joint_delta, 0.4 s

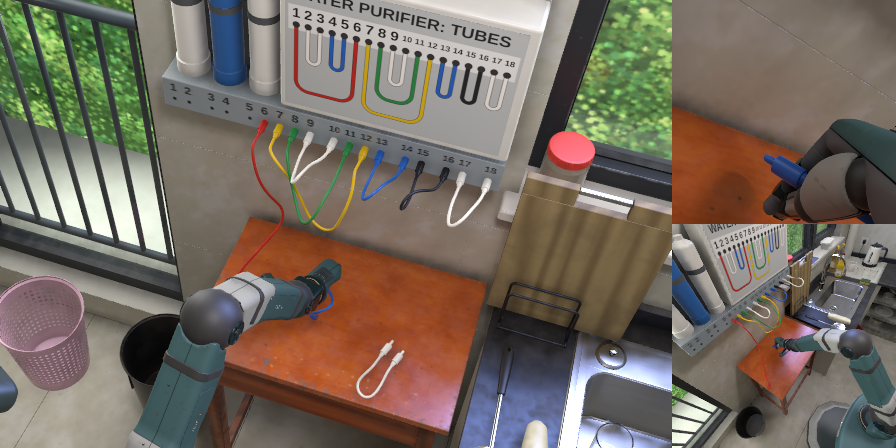R joints 6 35 106 -13 15, 698 -45 65, 27 13 -95, 92 -31 22, 0, tips 7 48 123, 18 43 123, 6 49 65. Torso joints 513. Base. Camera -333 -455 1649, 59 22 -78, 40 -91 4

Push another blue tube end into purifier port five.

R497565442519602500t510523491i504482490m500497499 B500500500
